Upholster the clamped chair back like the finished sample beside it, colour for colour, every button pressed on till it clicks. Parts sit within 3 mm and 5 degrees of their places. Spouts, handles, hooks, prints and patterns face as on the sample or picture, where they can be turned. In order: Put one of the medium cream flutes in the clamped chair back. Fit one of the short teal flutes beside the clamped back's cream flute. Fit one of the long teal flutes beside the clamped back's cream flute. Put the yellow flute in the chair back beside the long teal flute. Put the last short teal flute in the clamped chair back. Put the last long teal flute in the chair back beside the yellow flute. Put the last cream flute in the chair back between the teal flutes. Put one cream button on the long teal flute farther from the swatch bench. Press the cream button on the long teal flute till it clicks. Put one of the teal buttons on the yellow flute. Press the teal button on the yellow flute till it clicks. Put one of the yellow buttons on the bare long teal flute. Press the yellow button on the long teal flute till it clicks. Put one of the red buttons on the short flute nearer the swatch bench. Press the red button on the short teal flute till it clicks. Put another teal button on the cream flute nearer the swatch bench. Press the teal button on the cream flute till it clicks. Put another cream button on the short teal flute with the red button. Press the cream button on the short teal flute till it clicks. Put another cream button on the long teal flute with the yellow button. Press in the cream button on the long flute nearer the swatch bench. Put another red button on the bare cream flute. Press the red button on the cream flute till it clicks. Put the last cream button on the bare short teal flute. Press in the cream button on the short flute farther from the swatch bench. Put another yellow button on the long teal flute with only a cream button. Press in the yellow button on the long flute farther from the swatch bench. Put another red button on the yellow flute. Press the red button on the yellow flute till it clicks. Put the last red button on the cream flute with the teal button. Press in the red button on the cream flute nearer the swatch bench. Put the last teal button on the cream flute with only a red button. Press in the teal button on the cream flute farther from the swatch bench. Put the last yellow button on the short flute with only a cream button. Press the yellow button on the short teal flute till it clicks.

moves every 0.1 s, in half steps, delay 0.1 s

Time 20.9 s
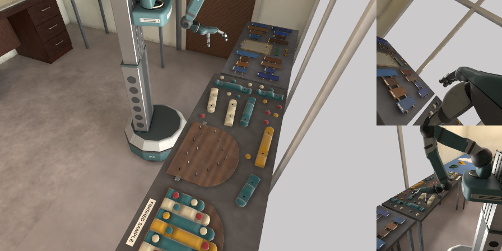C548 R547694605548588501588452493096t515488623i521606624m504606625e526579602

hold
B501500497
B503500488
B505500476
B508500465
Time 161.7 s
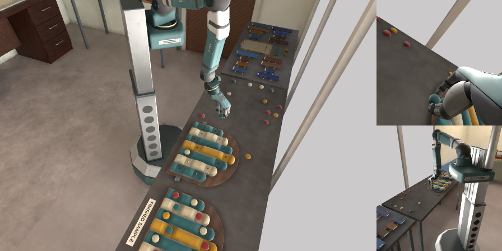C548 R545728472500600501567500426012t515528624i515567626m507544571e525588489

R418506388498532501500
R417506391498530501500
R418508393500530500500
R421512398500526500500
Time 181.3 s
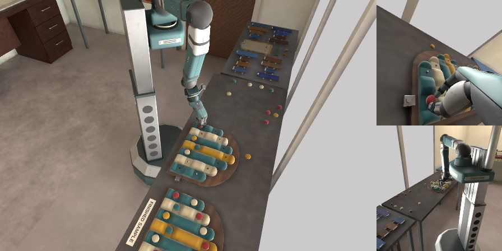C548 R519736466500600500548500412005t516532625i516560626m507544574e509597475

Rt500502499m500500498
R500502500i500501500m499500500
R502506499t499501500i499502500m500500501
R502512499m500500501
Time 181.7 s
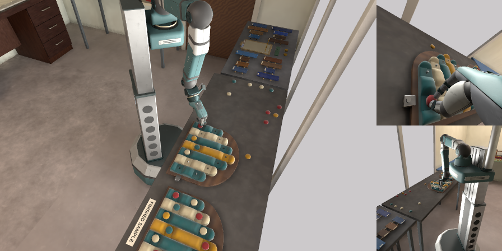C548 R519737466500600500548500412001t516534624i516558625m506544574e510597475

R500520500
R498526501
R498524501t501504499i501496499m500500499
Rt501506498i501494498m500500497
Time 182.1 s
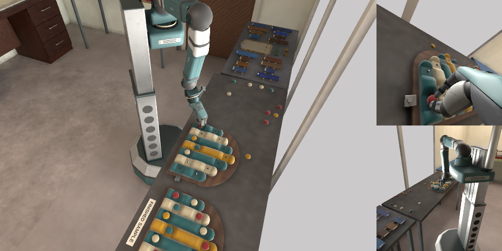C548 R519738466500600500548499412002t515534624i516559625m506544574e510599474

Rt501507498i501493498
Rt501509498i501492498m500500497
R499520503i501492498m500500498
R499504503t501504499i501497499
R499488503t500494500i500506500m500500502
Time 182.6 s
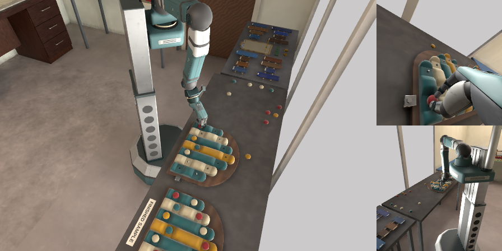C548 R519738465500600500548500412003t515534624i516559625m506544571e510599474

R502472503t500487501i499513500m500499503
R507460512500496500500t500486501i499514501m500499503
R530466545500484500500m500500502
R556480578500472500500
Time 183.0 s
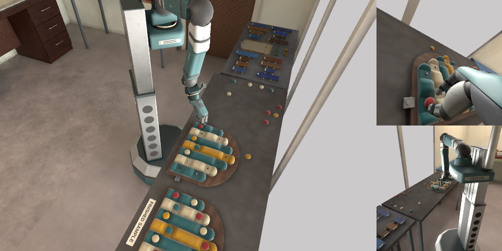C548 R519733467500600500549500413017t515525624i515570625m507543573e510593476

R575488598500464500500
R580492607500460500500
R578492612500458500500
R577494615502458499500
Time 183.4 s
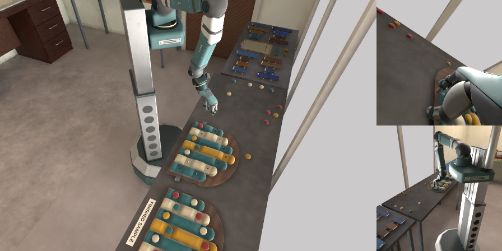C548 R533730486499600500569500428022t515521624i515573625m507544574e526591488

R577496617502458499500
R573498619502456499500
R568498622502456499500
R566498623502458499500
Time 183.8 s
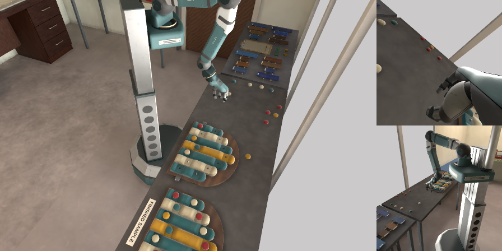C548 R549728510499600500588501453022t515521624i515573625m507544574e542590509

R563502625502458499500
R561504626502458499500
R559504627502460499500
R557506628502462499500
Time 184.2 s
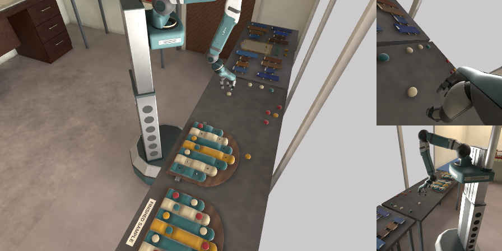C548 R562729535499600500599501483022t515521624i515573625m507544574e550589534

R556508629502464499500
R555512628502468499500
R550526615502472499500
R540540597502478499500
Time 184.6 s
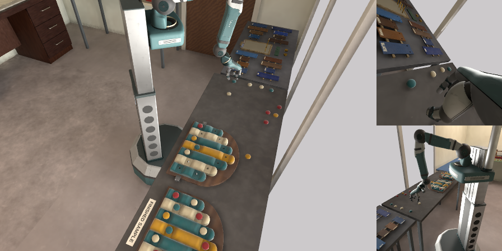C548 R574730562500600500600500510022t515521624i515573625m507544574e551590556

R523546561502488499500
R509542525
R501524506
R499508503500500500500
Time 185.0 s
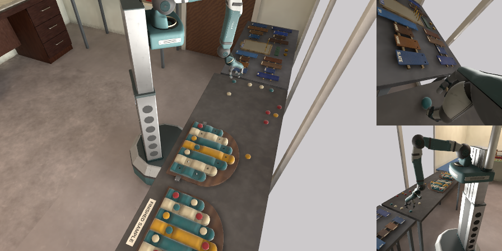C548 R580739575500600500598500520022t515521624i515573625m507544574e552599565

hold
hold
R500516500
R499532503500498500500t500505500i500495500
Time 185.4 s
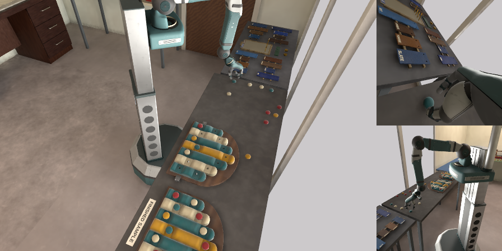C548 R580741575500600500598500520022t515521624i515573625m507544574e552600566

R499532503
R500522500t500505500i500495500
R500512500t500504500i500495500
Rt500504500i500495500
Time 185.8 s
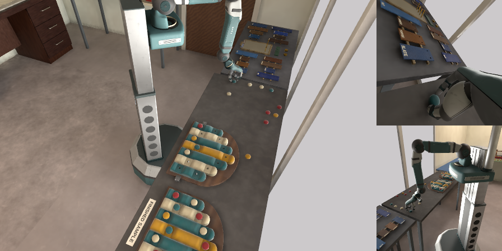C548 R580747576500600500598500521015t515525624i515568626m507544574e553606566

R499504498500500500500t500501500i500495500
Rt500501499i500497499m500500499
Rm500500498
Rt500505499i500496499m500500497
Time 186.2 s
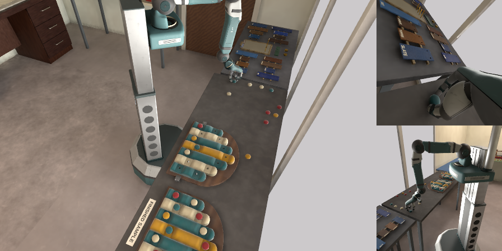C548 R580747576501600500598499521014t515526624i515566626m507544574e553606566

R497502499
R497490499
R499476498
R498452497
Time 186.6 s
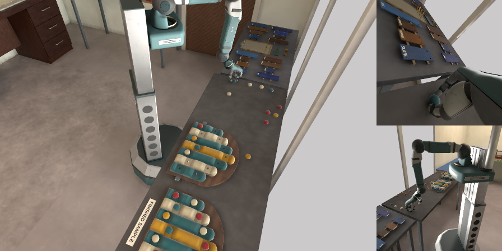C548 R580745576500600500598500521012t515527624i515566626m507544571e553605566

R497434490500502500500
R486436455500510500500
R470448416500520500500
R462468390501528502500
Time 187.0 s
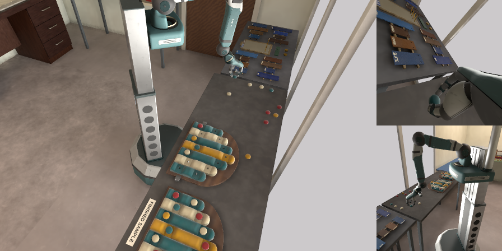C548 R577733569500600500599500516012t515527624i515566626m507544571e551593563

R459484380501532502500
R457494377500534500500
R456496375498534501500
R455496374498536501500
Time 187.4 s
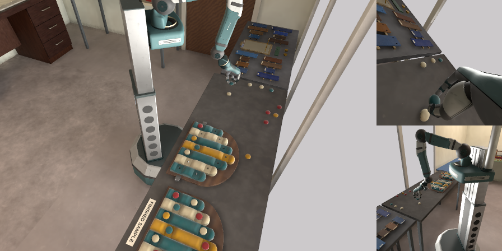C548 R568729544500600501600500491012t515527624i515566626m507544571e551589544

R453496375500538500500
R449498375500540500500
R446500374498540501500
R445502375498540501500
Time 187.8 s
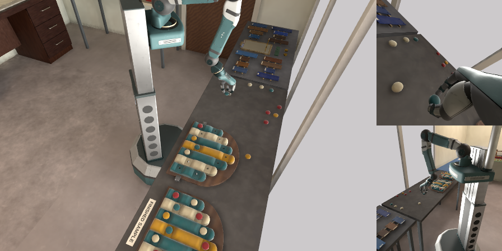C548 R558728519500600501593500463012t515527624i515566626m507544571e547589522

R441502377498540501500
R438502379497540499500
R436504380497540499500
R434506381498538501500
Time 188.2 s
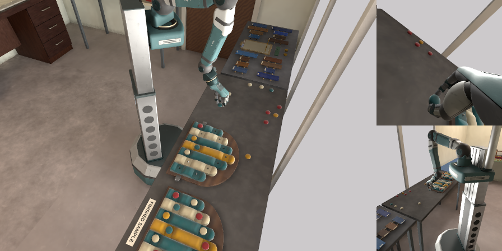C548 R546728494500600500578500438012t515527624i515566626m507544571e536589500

R431506383498538501500
R427508385498536501500
R426510388498534501500
R430512395498532501500t500503500i501496499m500500499
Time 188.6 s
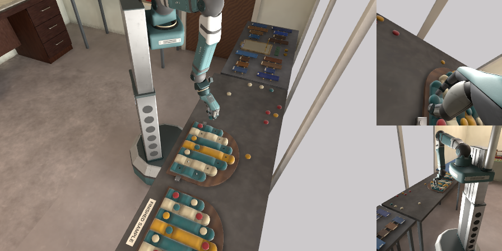C548 R531730470500600500558500419012t515527624i515566626m507544571e520590484

R436516405500528500500
R456522435500518500500
R476526466498508501500
R489518485
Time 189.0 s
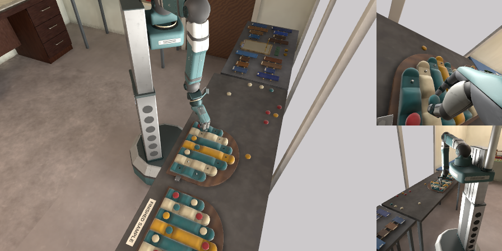C548 R521734453500600500544500410013t515527625i515565625m507544570e507592474

hold
hold
R498500501
hold
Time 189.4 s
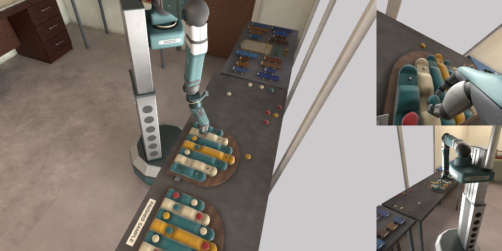C548 R520735452500600500543500410013t515527625i515565625m507544570e506595473

R501508502
R503514501t500503499i500498499
R503516501t500501500i500499500
R502514499t500499500i500501500
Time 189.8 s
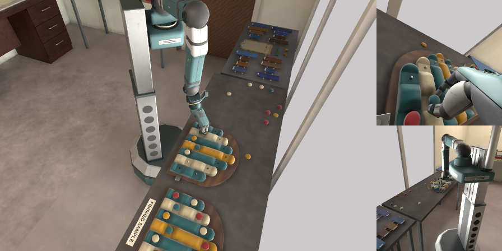C548 R520737452500600500544500410013t515527625i515565625m507544570e506596473

Rt500497500i500503500
R500500500t500499500i500501500
R498492501t500497500i500502500
R497486502t500507500i500495500m500500504
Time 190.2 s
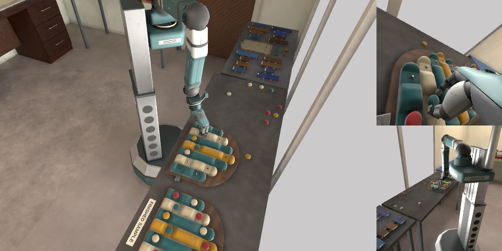C548 R520738452500600500544500410016t515525625i515567625m507544570e506598473

R498488501
R500492500i500495500
Rt500506500i500495500
Rt500503499i500497499m500500499
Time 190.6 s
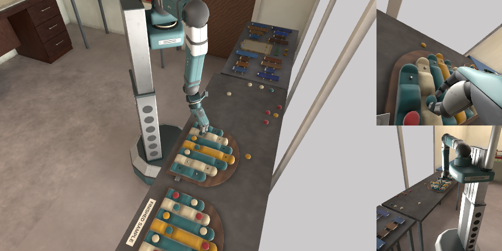C548 R520736452500600500544500410007t515531625i516562626m507544574e506596473

Rt500503500i500497500m499500500
Rt500503499i500497499m500500499
R500502500t499500500i500501500m500500501
R500506500t499500500i500500501
R500514500t500499500i500501500
R500522500i500499500
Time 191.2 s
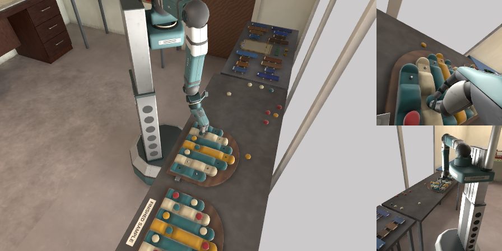C548 R520737452500600500544500410002t515535624i516559625m507544574e506596473

R500526500
R499526503
Rt501506499i501496499m500500499
Rt501508498i501495498m500500497
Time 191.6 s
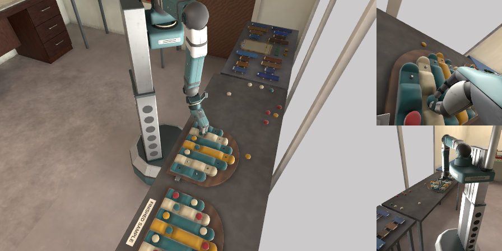C548 R520738452501600499543499410003t515533624i516559625m507544575e506598473

hold
R499522503t501507499i501495499
R501508502t501502500i500499500
R501490502t501493500i500507500m500500501
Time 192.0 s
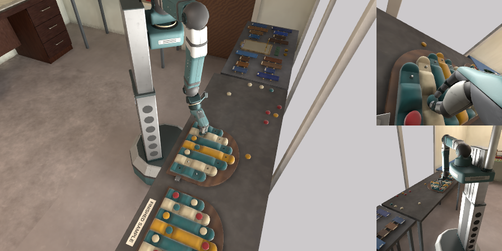C548 R520738452500600499543499410003t515534624i516559625m507544572e506598473

R501474502t500487500i499513500m500500502
R504462507500498500500
R523466540500490500500
R548476572500480500500i500503500
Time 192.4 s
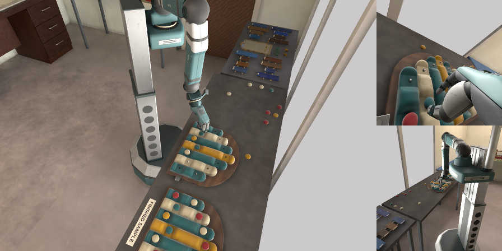C548 R521732454500600500545500411020t515523624i515571625m507544574e506593474

R562484591500472500500
R566490603500468500500
R568492606500466500500
R569494608502466499500
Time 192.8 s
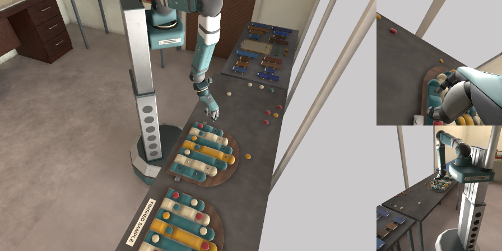C548 R534729474500600499563500422022t514521624i515573625m507544574e518589483

R568496611502464499500
R566498615502462499500
R563500614502462499500
R559504616502462499500
